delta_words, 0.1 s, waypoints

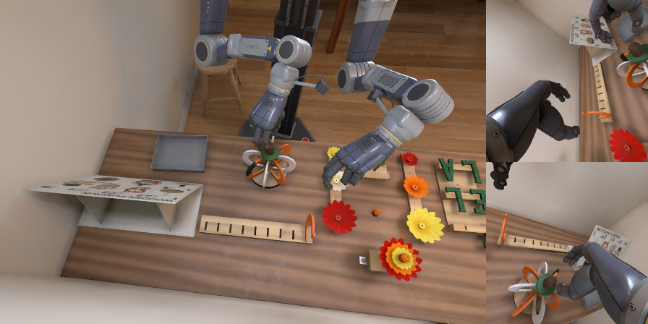R 52 657 395, 1 100 -10, -60 -7 -80, 47, tips 15 18 124, 24 79 126, 6 80 125, -10 40 65, -22 39 59. L 221 604 239, -8 93 -35, 94 18 28, 63, tips 15 -8 124, 24 -85 126, 6 -86 125, -10 -40 66, -21 -39 59. Base. Camera 908, -3 90 43, 100 4 0

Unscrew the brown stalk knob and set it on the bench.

R right 6 down 2 away 2 tipaway 4 cw 14 close 11t500509499i499493499m500493498r500501500l501500501 L right 0 tipaway 0 close 1t500500500i500499500m500501500r500500500l500500500 B500500500
